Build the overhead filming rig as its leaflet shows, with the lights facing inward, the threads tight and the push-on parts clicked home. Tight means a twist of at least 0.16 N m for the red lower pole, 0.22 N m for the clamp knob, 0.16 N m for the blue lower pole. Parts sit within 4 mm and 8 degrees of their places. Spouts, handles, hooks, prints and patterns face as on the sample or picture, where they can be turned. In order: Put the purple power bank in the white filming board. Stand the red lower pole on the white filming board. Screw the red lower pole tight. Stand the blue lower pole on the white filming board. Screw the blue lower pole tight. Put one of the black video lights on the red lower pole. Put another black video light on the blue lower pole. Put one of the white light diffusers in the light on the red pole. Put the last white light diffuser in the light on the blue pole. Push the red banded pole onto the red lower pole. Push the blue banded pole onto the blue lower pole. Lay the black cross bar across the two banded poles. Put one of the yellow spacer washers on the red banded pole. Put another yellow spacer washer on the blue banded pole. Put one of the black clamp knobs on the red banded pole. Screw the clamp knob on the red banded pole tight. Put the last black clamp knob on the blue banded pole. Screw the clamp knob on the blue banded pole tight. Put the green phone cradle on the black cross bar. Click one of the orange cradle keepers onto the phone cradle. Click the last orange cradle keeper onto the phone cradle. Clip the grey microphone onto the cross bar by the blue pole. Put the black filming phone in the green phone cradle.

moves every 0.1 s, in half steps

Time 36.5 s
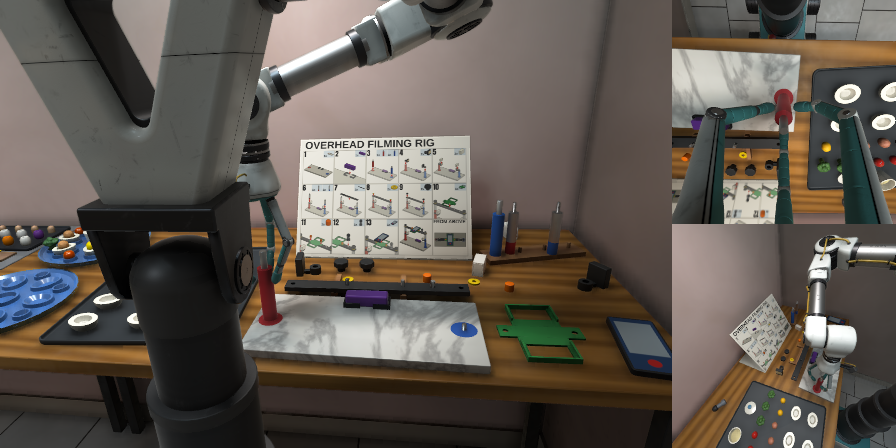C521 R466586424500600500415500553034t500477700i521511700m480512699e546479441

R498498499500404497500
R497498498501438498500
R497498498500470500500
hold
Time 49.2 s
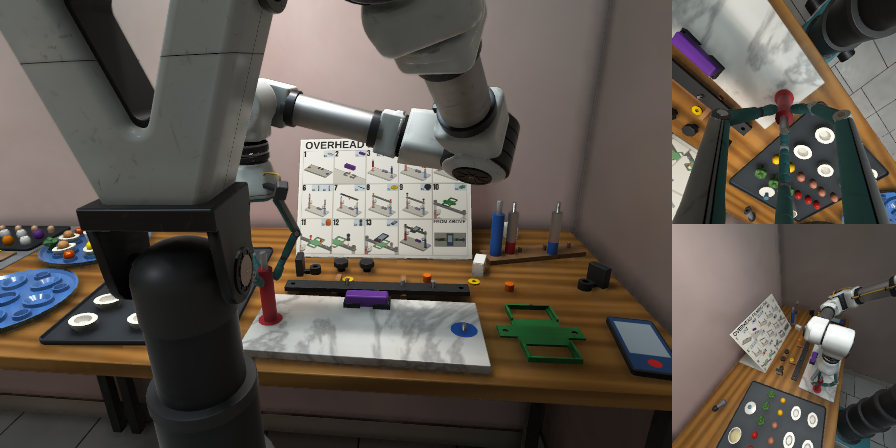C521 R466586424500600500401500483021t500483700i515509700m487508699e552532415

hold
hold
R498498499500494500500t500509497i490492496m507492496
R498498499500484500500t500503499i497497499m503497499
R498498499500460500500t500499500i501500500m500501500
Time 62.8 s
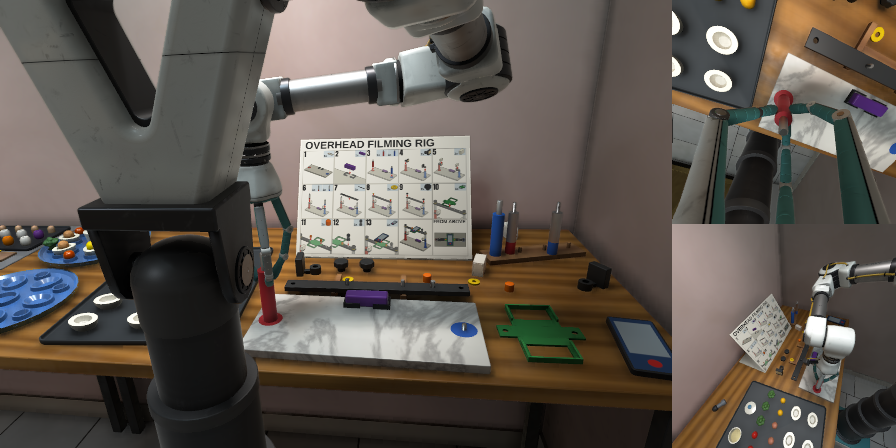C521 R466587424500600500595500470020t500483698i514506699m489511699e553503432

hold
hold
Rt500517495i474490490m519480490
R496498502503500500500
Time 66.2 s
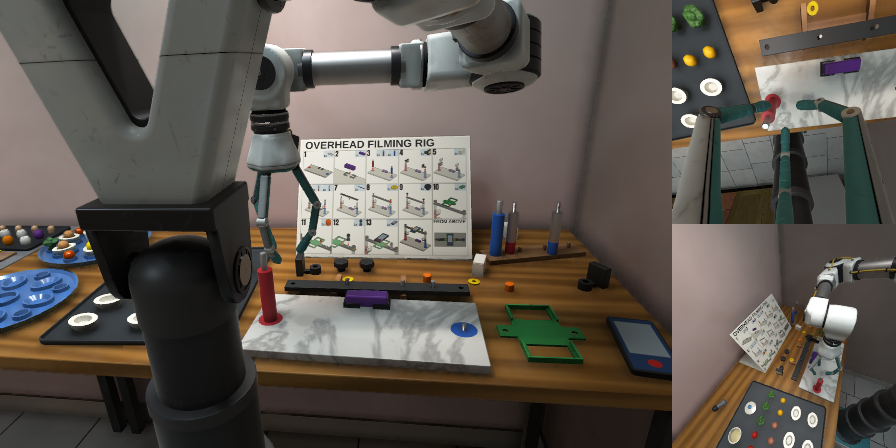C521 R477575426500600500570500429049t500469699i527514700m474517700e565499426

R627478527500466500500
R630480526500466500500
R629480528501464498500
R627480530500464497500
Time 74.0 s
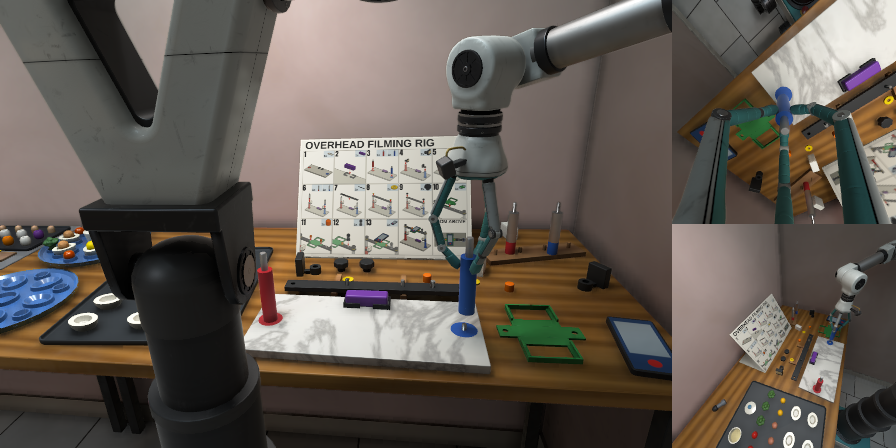C521 R550577410500600501475499597020t500484699i514509700m485509699e605476346

R497516498502500501500
R498526499
R498530499502500501500
R498530499502500501500
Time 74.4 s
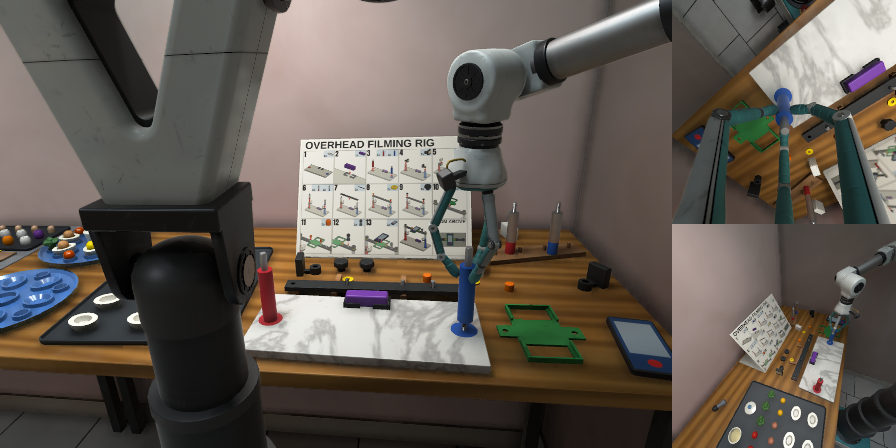C521 R549582410499600502475498597020t500484699i514509700m485509699e605476347

R497526498
R497518498
hold
hold
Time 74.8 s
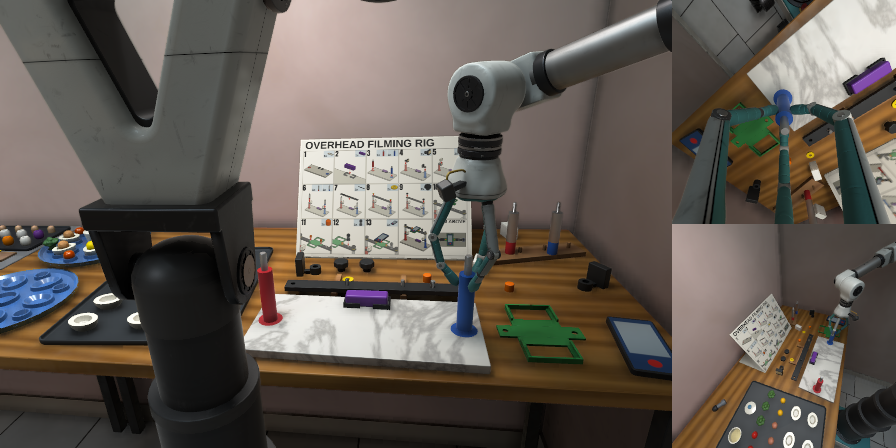C521 R549585410498600502475498597020t500484699i514509699m485509699e605477348

R497500500
hold
Rt499513496i479489491m518492493
R497500500500504500500
R497500500500524500500
R497498500500550500500
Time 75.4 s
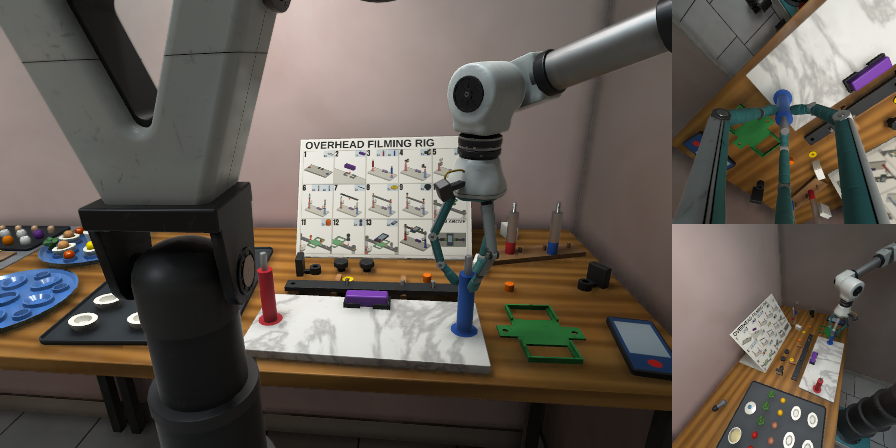C521 R549585410498600502482498598020t500483699i514509699m486509699e605477348

R496500499500582500500
R496500499500608500500
R496500499500624500500
R496500499500632500500t499513496m516492494
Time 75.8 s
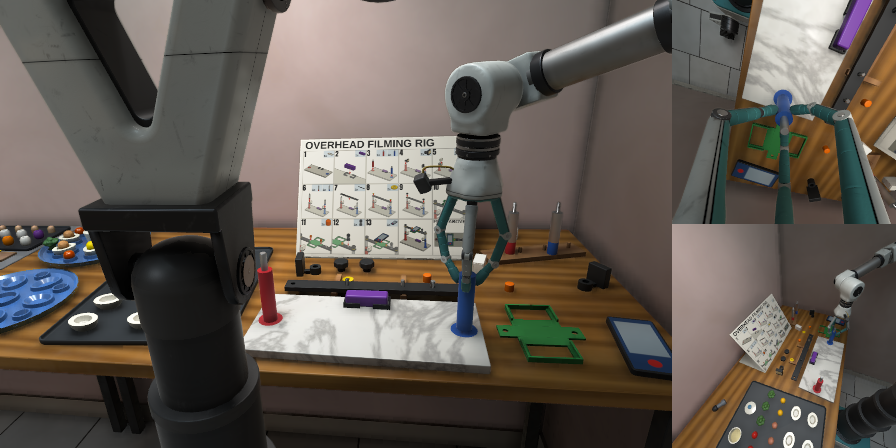C521 R549585410500600502543498590020t500484699i514509699m486509699e605478349

R496500499500634500500
R496500499500634500500
R496500499500634500500
R496500499500634500500
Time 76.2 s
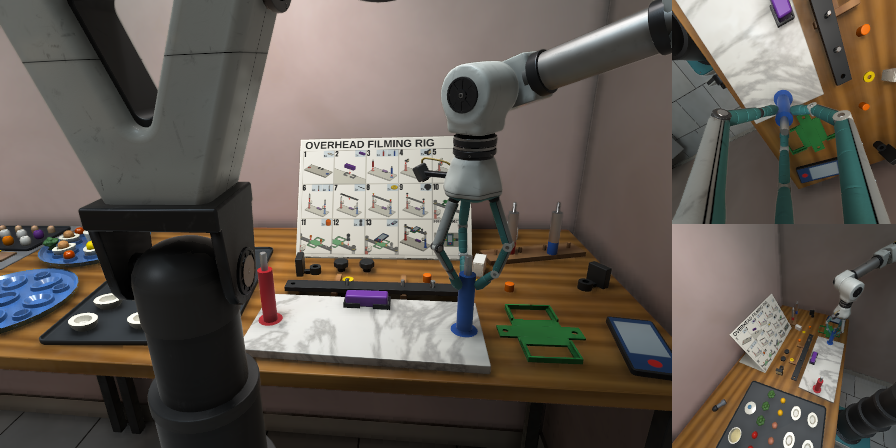C521 R549585410501600502590498543020t500484699i513509699m485509699e605478350

R496500499500634500500
R496500499500634500500
R496500499500636500500
R496498499500636500500e501498506
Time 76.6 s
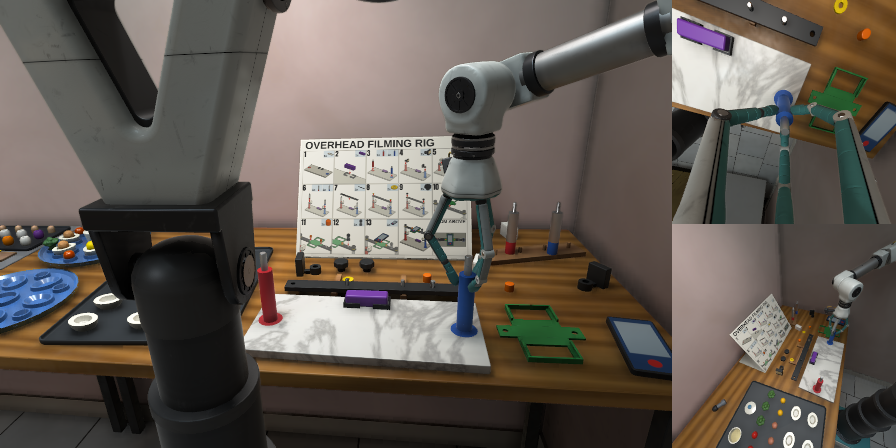C521 R549585410502600500590498457020t500484699i514510699m485510699e605479351

R496498499500634500500t499512497m518491494
R497500500500634500500
R497500500500634500500
R497500500500634500500
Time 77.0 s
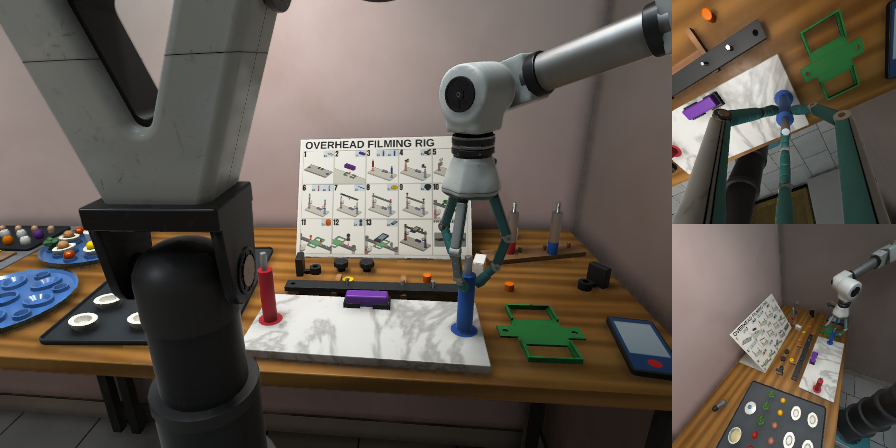C521 R549585410501600499533498406020t500485699i514510699m486511699e605479352

R498500499500634500500
R498500499500634500500t499511496m517489493
R498500499499634502500
R496500499499634502500
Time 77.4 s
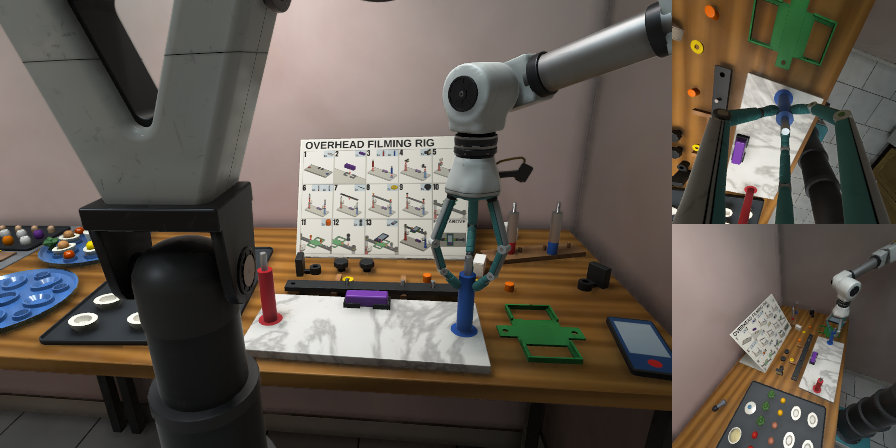C521 R550585410499600498457498410020t500484699i515509699m486510699e605479351

R497498500500634500500
R496498499500634500500
R497500498500634500500
R497500498500634500500
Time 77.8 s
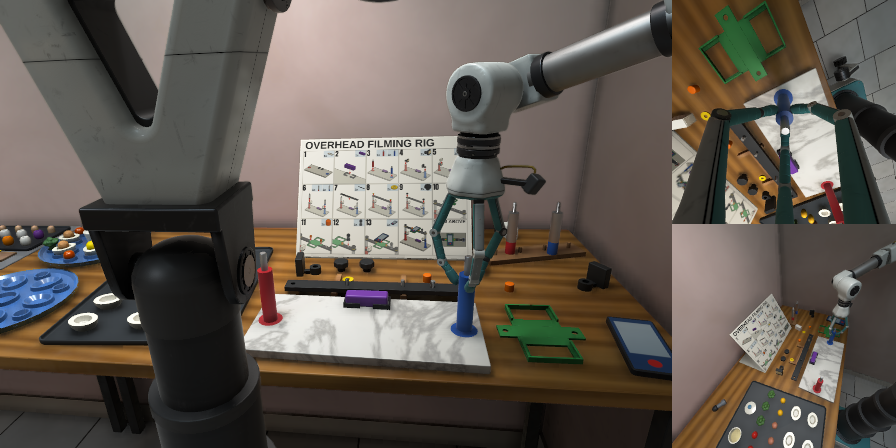C521 R550585410498600499406498467020t500484699i515508699m487510699e605479350

R498500499500634500500
R497498498500630500500t499512497i478491492m516489494
R496498499500616500500
R496500499502596501500
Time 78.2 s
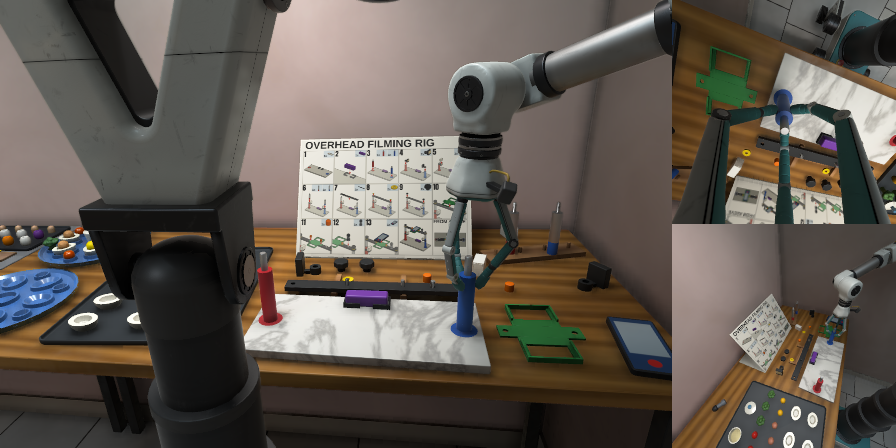C521 R550585410498600500408498539020t500483699i514508699m486509699e605478349

R497500500502562501500
hold
R497500500500510500500
hold
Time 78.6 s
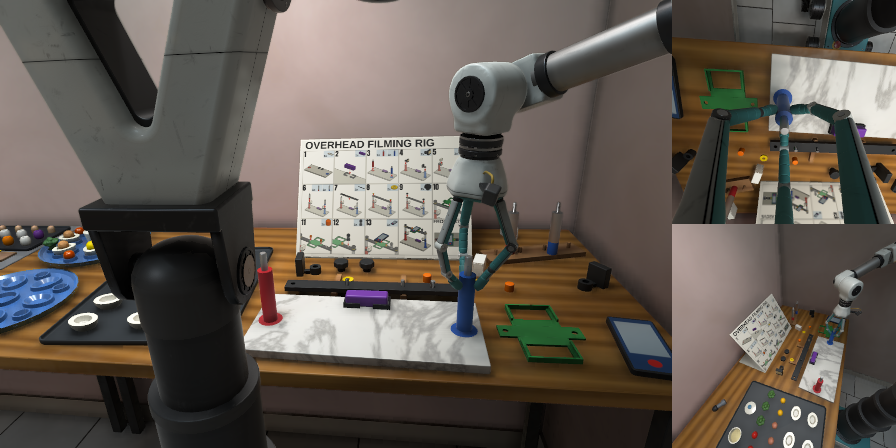C521 R549585410497600501417497556020t500483699i514508699m486509699e605478348

hold
hold
R497500500500494500500t500507498i489495496m508495497
R497500500500484500500t500499500i500500501m500500501
R497500500500458500500i501500500m499501500
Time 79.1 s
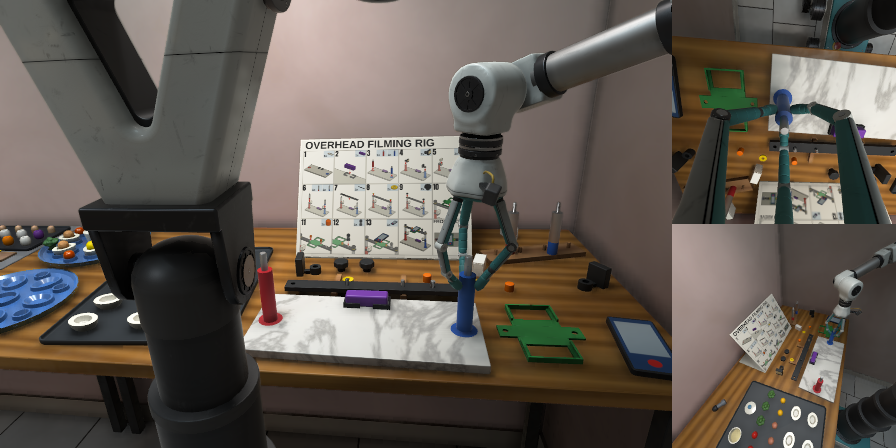C521 R549585410497600501416498554022t500482699i515509700m485509699e605478349

R498500499503430500500t500499500i501501500m499501500
R498500499503402500500t500499500i501501500m499501500
R497498498504384498500t500498500i502501500m498502500
R497498498504374498500t500496500i505502500m496502500
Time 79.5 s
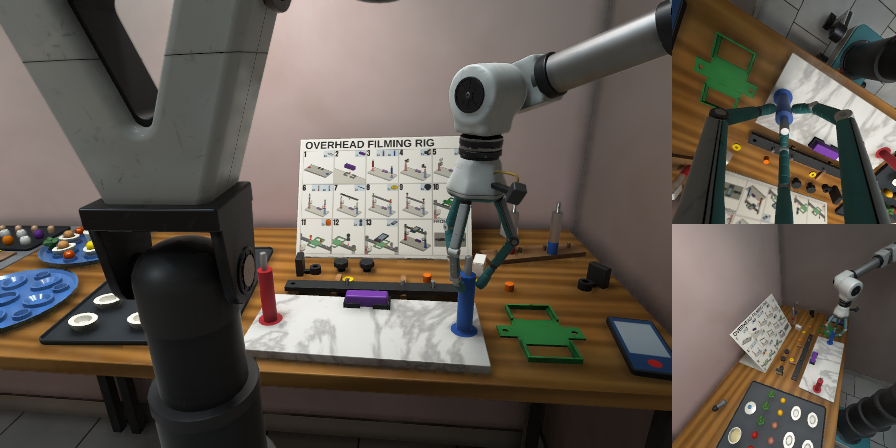C521 R549585410497600501400497507027t500480700i517510700m484510699e605478348

R497498498504370498500m496502500
R498498499504368498500
R498498499502368497500
R497498498501368498500
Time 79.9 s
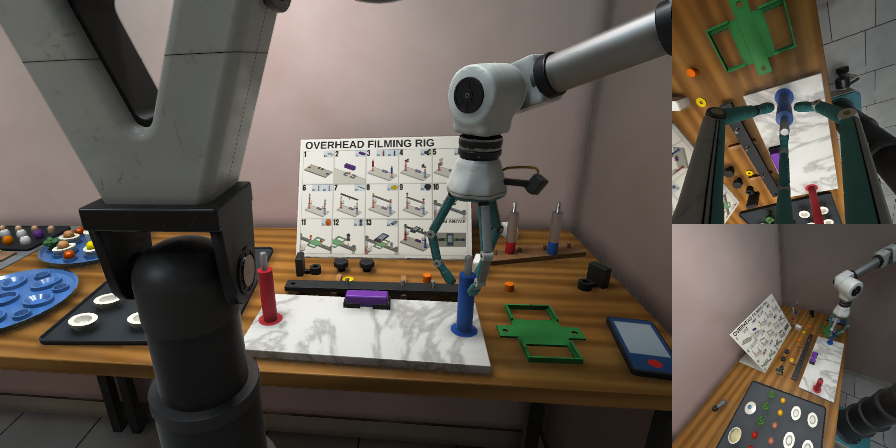C521 R550585410498600501423499436035t500476700i521512700m480512699e605478349

R496498499501368498500
R496496499503368500500
R498496499503368500500
R498498499503368500500
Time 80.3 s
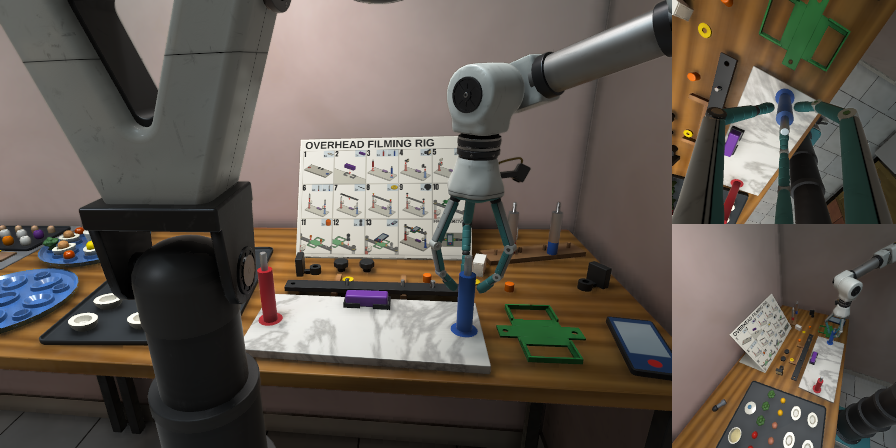C521 R549585410498600500490500400035t500476700i521512700m480512699e605478349

R497498498503368500500
R497498498503368500500
R497498498504370498500
R497498498502370497500
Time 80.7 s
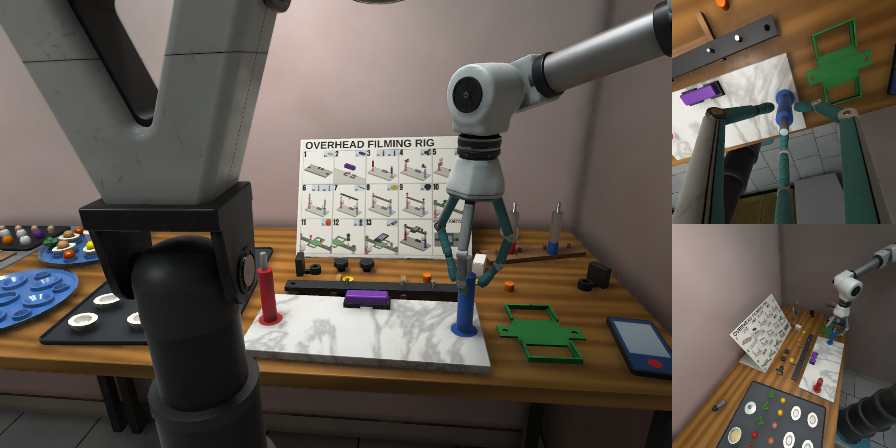C521 R549585410498600500563501422035t500476700i521512700m480512699e605478349

R496498499501368498500
R496498499501368498500
R498498499501368498500
R498498499501368498500
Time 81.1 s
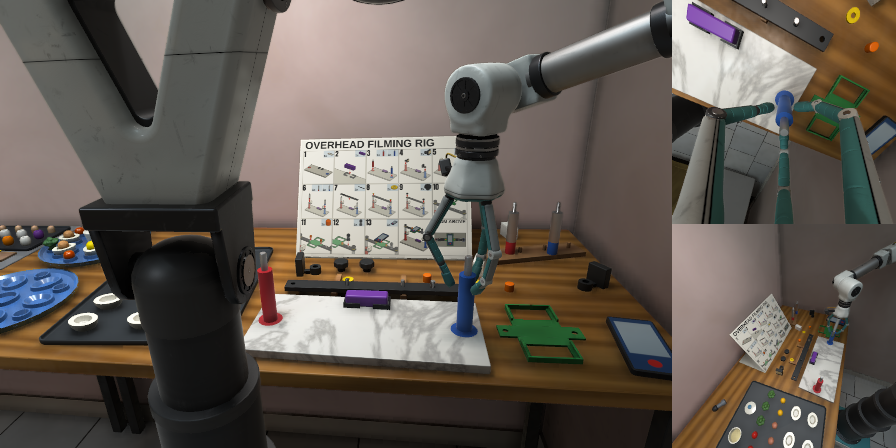C521 R549585410499600500599501488035t500476700i521512700m480512699e605479349

R497498498501368498500
R497498498500368500500
R497498498500368500500
R498496499500370500500
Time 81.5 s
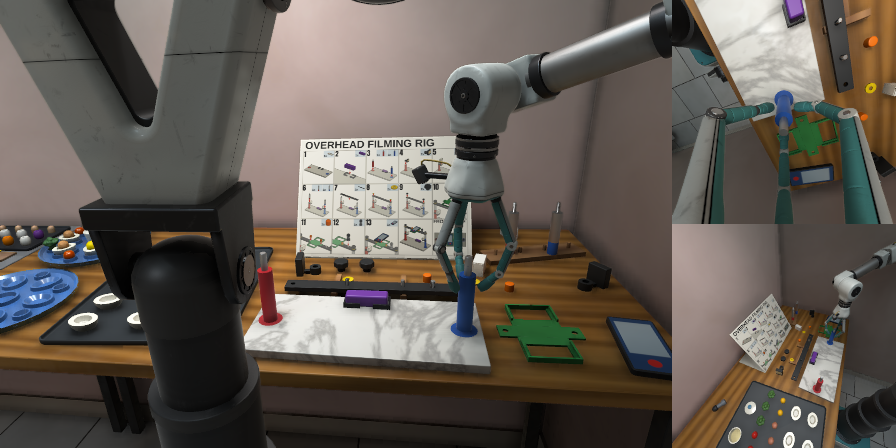C521 R549585410499600500585501553035t500476700i521512700m480512699e605479349

R498496499501370498500
R497498498501368498500
R497498498501370498500
R496498499500386500500
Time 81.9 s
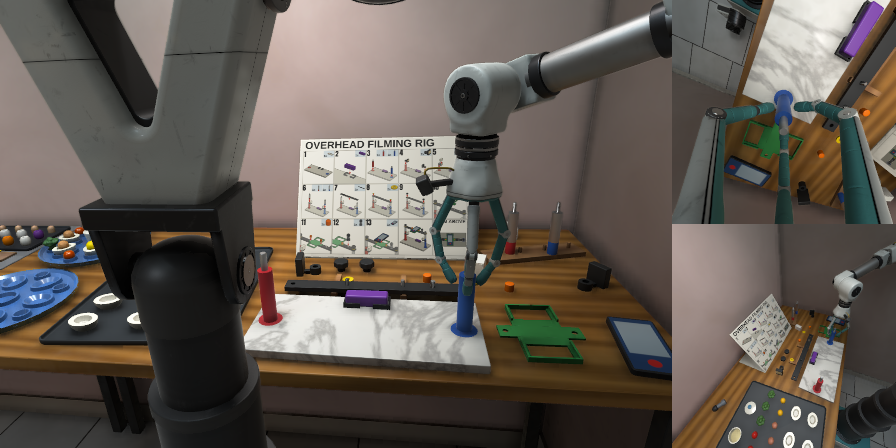C521 R549585410500600500514500599035t500476700i521512700m480512699e605479349

R497498500500406500500
R497498500500440500500
hold
R497498498
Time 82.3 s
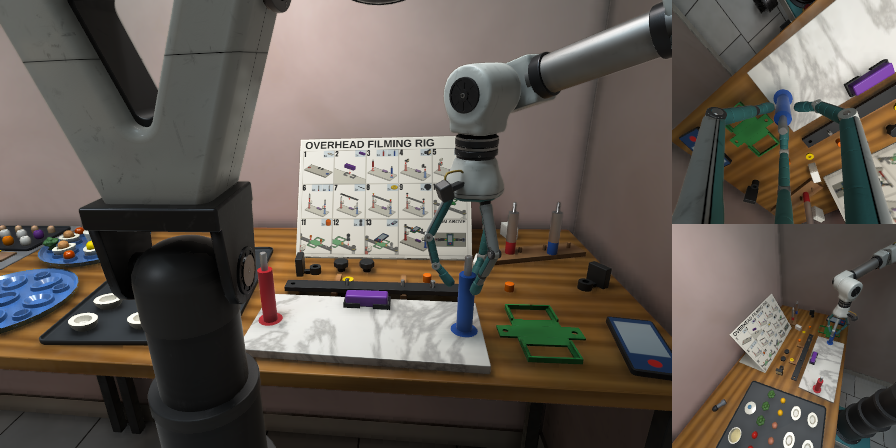C521 R549585410499600500472500596035t500476700i521512700m480512699e605479350

hold
hold
R497498498500502500500t500503500i497498500m502498500
R497498498500504500500t500505500i495497500m504497500
R497498498500508500500t500505500i495497500
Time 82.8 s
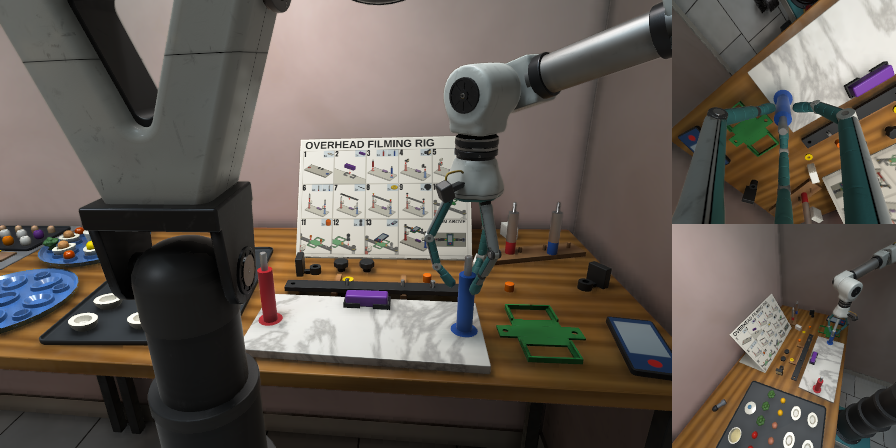C521 R549585410499600500472500596029t500479700i518510700m482510699e605479349

R498498499500512500500t500505500i495497500m504498500
R498496499500522500500t500501500i495497500m504498500
R498498499500538500500i495497500m501500500
R497498498500562500500t500506498i494497498m504497498
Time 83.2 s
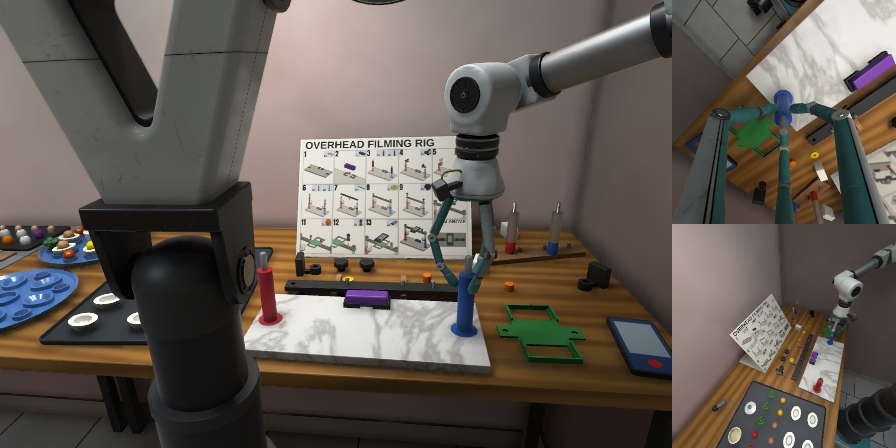C521 R549585410499600500484500599023t500481700i515508701m484510700e605479349

R497498498498586499500t500512496i489495495m510493496
R498498499498608499500t500512496i487495494m512491495
R497498500500624500500i487495495m512490495
R497496500501632498500
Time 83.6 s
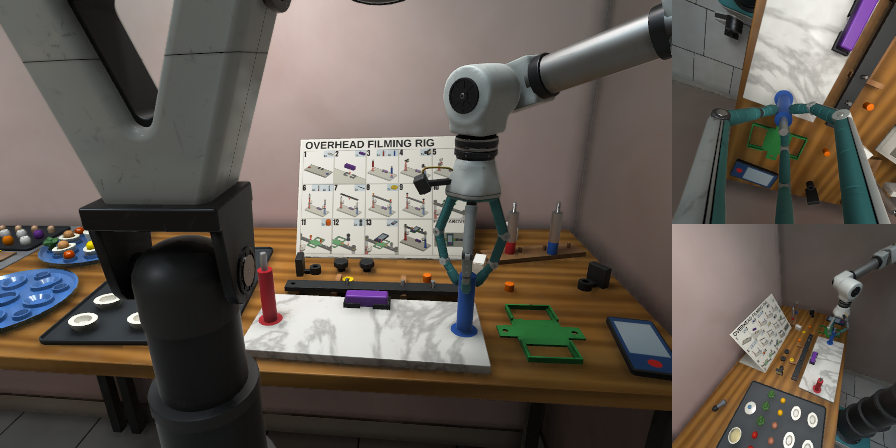C521 R549586410499600500541501591021t500483699i514507699m485510699e605480350

R498496499501636498500i486495495
R497496498500636500500m512490495
R497496498500638500500
R497496498500638500500i485494495m512489495
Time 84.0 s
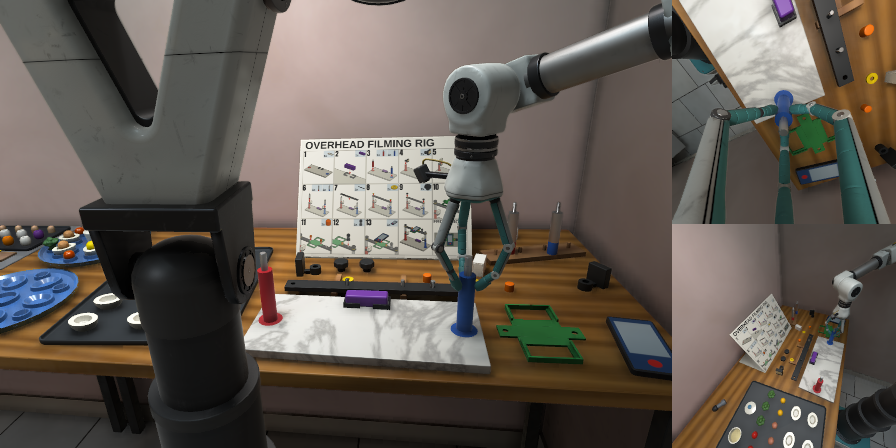C521 R549586410500600500594500535021t500483699i514508699m485510699e605480350

R497496498500638500500m513488495
R497498498500636500500t500511497
R497496498500636500500i484494494
R497496498500638500500t500512496i482493493m515487493
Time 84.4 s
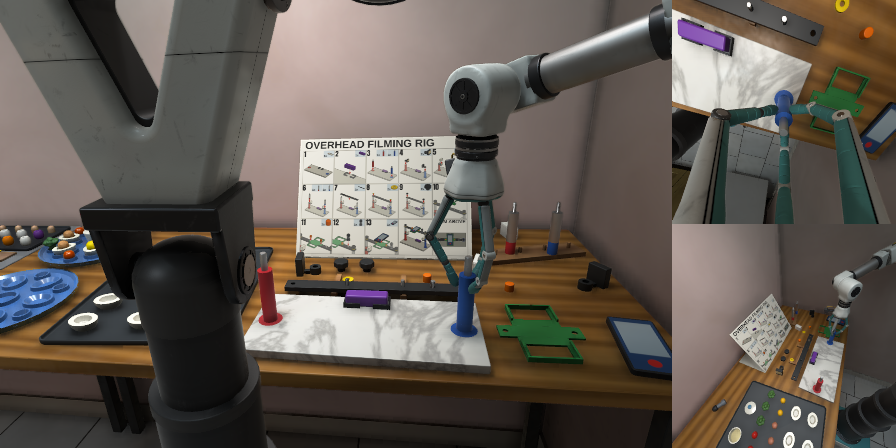C521 R550586410500600500594500466021t500484699i514508699m485510699e605480349

R495496496500638500500t500513496i481492493m516486493
R494498498500638500500
R494496498500636500500
R494496498500636500500
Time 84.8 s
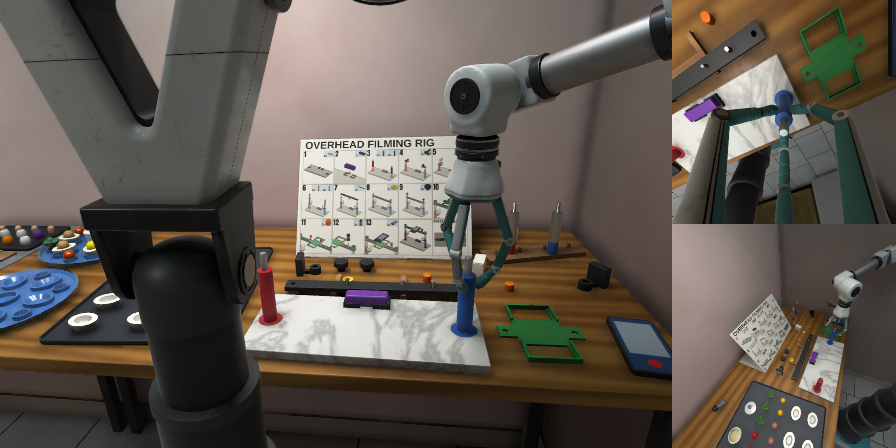C521 R550586410500600500530500405020t500484699i514508699m485510699e605480349

R494496498500638500500
R494496498500638500500
R493496500500638500500
R494496501500636500500
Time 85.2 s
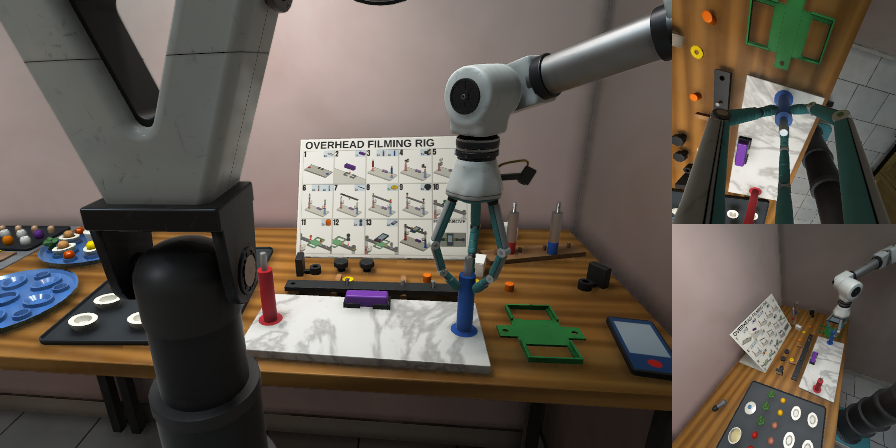C521 R550586410500600500461500408020t500484699i514508699m485509699e605480349

R494496501500636500500
R494496501500636500500
R494496501500638500500
R494496501500638500500
